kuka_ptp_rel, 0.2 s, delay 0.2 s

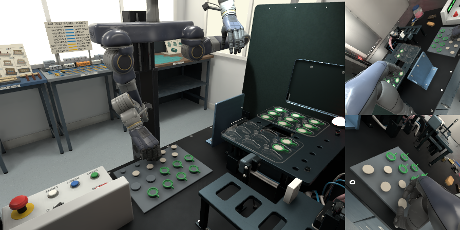R joints 86 -14 -56 128 14 -94 -42, 362 -242 812, 0 0 -100, 97 23 0, 11, tips 18 27 107, 18 63 108, 6 43 74, -10 40 66, -22 39 59. L joints 75 103 -28 116 117 -103 31, 310 212 1175, 0 0 -100, -89 47 0, 96, tips 15 12 123, 21 -106 124, 4 -106 125, -13 -107 122, -28 -104 102. Torso joints 521. Base. Camera 937 -563 1323, -72 54 -44, 60 80 0

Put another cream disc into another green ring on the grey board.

R: PTP_REL {A1 0.87, A2 5.15, A3 -3.21, A4 -0.26, A5 2.97, A6 -1.89, A7 3.92}
R: GRIP(0.0)
R: SET_thumb({thumb_x 0.9, thumb_y 2.2, thumb_z -0.3})
R: SET_index({index_x 0.7, index_y -1.9, index_z -0.5})
L: PTP_REL {A1 -0.04, A2 0.05, A3 -0.02, A4 0.00, A5 0.00, A6 0.02, A7 0.04}
